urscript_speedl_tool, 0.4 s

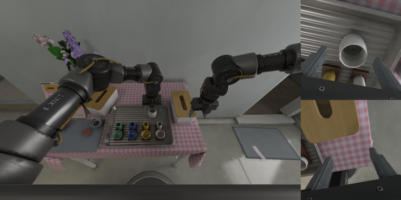R 257 510 323, 0 100 0, 100 0 4, 68. L 10 591 417, 0 100 0, 100 0 0, 88. Base. Head 0 50. Camera 671, 0 77 64, 100 0 0

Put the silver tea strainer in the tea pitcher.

speedl(in_tool([0.000, 0.000, 0.000, 0.00, 0.00, 0.00]), a=5) # right
rq_move(97) # right
speedl(in_tool([-0.032, -0.146, -0.066, 0.00, 0.00, 0.00]), a=5) # left
rq_move(51) # left
set_base([0.000, 0.000, 0.000])
set_head([0.00, 0.00])
